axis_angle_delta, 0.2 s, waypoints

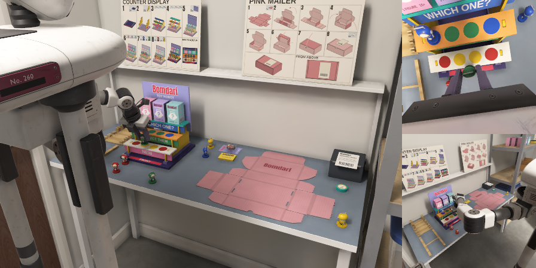R 741 195 128, 42 2 -91, 6 -100 0, 32. Base. Camera -312 -653 737, 80 43 -41, 46 -89 -4

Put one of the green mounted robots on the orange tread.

position: 4.1 1.3 2.0; rotation: -0.01 0.00 -1.00 2.5; gripper: 3.0
